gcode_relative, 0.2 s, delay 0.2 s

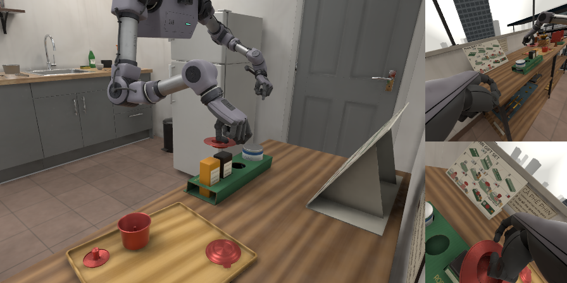R 475 -341 158, 0 0 -100, 100 5 0, 11, tips 15 27 108, 22 62 110, 5 44 69, -11 40 62, -27 38 56. L 330 331 167, -13 -43 -89, -80 58 -16, 0, tips 33 -78 95, 26 -111 121, 5 -40 64, -11 -38 59, -27 -36 55. Base. Camera 754 -1034 435, -42 84 -34, 89 45 3

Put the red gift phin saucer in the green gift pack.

T1 G91 G1 X3.6 Y42.5 Z-3.8 A-0.3 B-0.2 C5.2 S0.0
